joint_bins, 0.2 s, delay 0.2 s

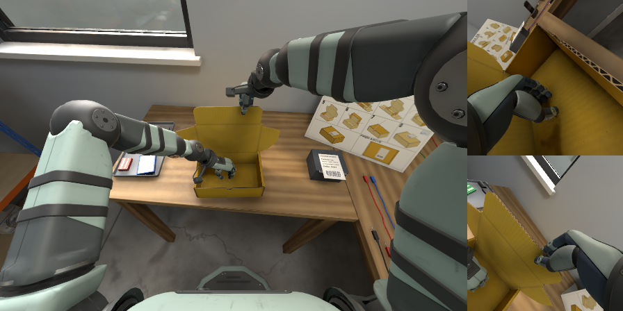R joints 156 -9 14 94 -3 -21 12, 569 -31 291, 1 12 -99, 98 17 3, 0, tips 14 34 104, 18 44 106, 3 42 105, -10 40 102. L joints 113 9 21 92 -15 -15 -77, 499 32 15, 2 -1 -100, -17 98 -2, 20, tips 13 -23 104, 18 -55 105, 3 -56 105, -10 -57 102. Torso joints 747. Base. Head 0 52. Camera 127 0 624, 62 0 -78, 0 -100 0

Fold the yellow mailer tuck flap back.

116 126 124 127 129 165 124 0 128 128 128 128 128 128 128 128 128 128 128 128 128 128 128 128 128 128 128 80 128 128 128 128 128 128 128 128 128 128 128 128 128 128 128 128 128 128
